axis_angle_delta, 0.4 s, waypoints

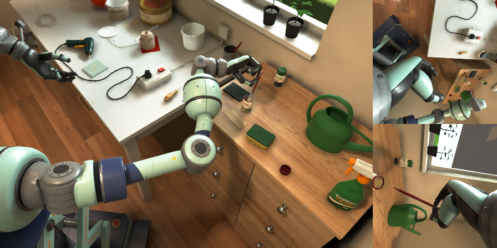R 543 -725 1038, -37 -85 -37, 83 -48 28, 0, tips 17 37 105, 19 54 107, 7 44 67, -10 41 59. L 472 -77 1105, 0 -100 -9, -1 -9 100, 52, tips 15 -13 124, 23 -80 125, 6 -80 126, -10 -40 66. Camera -203 -570 1708, 61 9 -78, 12 -99 -3

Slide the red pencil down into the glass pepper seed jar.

right position: 4.5 1.1 0.3; rotation: -0.17 0.68 0.72 25.4; gripper: 0.1; thumb: 0.0 0.1 0.0; index: 0.0 -0.1 -0.1; middle: 0.0 0.0 0.0; ring: 0.0 0.0 0.0
left position: 0.0 0.0 0.0; rotation: -0.48 0.81 -0.33 0.1; gripper: 5.2; thumb: 0.0 0.0 0.0; index: 0.0 0.0 0.0; middle: 0.0 0.0 0.0; ring: 0.0 0.0 0.0
